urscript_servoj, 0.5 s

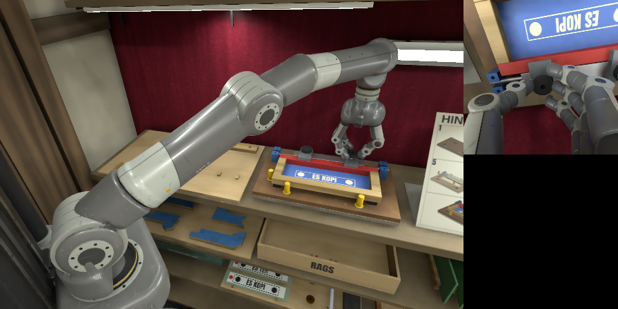R joints 6 58 14 36 -45 105 -147, 804 -14 106, 0 0 -100, -45 89 -1, 28, tips 0 -23 175, 30 17 176, 0 28 179, -30 18 176. Torso joints 628. Camera 116 -448 582, 42 73 -54, 85 -52 -5
servoj([0.0972, 1.0146, 0.2521, 0.6280, -0.7935, 1.8284, -2.5658])
rq_move(208)
set_thumb([0.000, -0.023, 0.175])
set_index([0.030, 0.017, 0.176])
set_middle([0.000, 0.028, 0.179])
set_ring([-0.030, 0.018, 0.176])
set_torso([0.628])

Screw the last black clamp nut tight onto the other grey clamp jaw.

servoj([0.0890, 1.0129, 0.2178, 0.6378, -0.7569, 1.8132, -2.2940])
rq_move(233)
set_thumb([0.000, -0.016, 0.173])
set_middle([0.000, 0.014, 0.175])
set_ring([-0.030, 0.018, 0.177])
